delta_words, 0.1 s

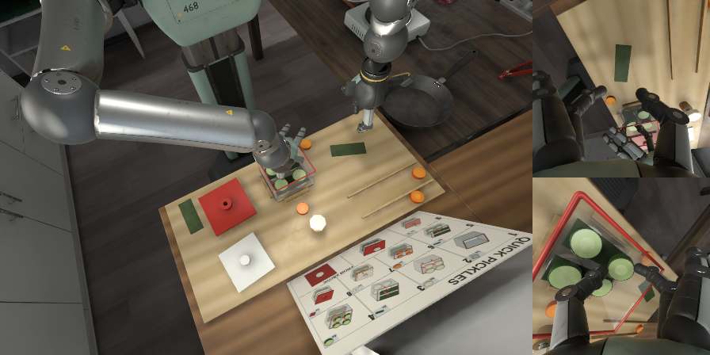R -7 685 392, 14 90 42, 29 -44 85, 37, tips 0 -28 145, 23 91 138, 0 26 147, -23 91 138. L 186 595 452, 0 100 1, 5 1 -100, 43, tips 0 31 145, 23 -98 133, 0 -29 147, -23 -99 133. Base. Camera 761, -9 90 44, 99 10 0

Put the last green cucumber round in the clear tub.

R down 12 tipaway 0 close 15t500503499i500500500m500496499r500503498 L right 0 open 1t500501500i500497497m500499500r500497497 B500500500
